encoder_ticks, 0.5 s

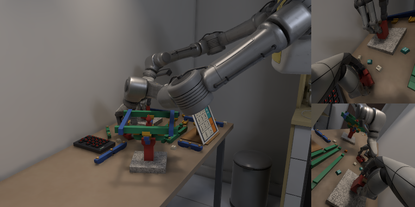R joints 52 43 -63 89 86 -47 -31, 662 -107 860, 1 6 -100, 25 97 6, 27, tips 15 28 134, 26 72 135, 7 72 135, -11 47 60. L joints 48 31 -66 85 44 -55 28, 678 72 803, -11 9 -99, -79 60 14, 41, tips 14 -21 134, 26 -78 135, 7 -79 135, -11 -47 60. Torso joints 794. Base. Camera 266 1170 1288, 25 -92 -29, -97 -26 0
2644,2535,1335,3063,3032,1514,1691,27,15,28,134,26,72,135,7,72,135,-11,47,60,2599,2399,1299,3010,2549,1427,2362,41,14,-21,134,26,-78,135,7,-79,135,-11,-47,60,794,0,0,2048

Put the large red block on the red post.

2645,2533,1328,3060,3028,1521,1698,12,14,43,130,25,65,133,6,66,133,-11,46,60,2598,2398,1299,3009,2548,1429,2362,26,15,-36,132,25,-71,134,7,-72,133,-11,-47,60,795,0,0,2048
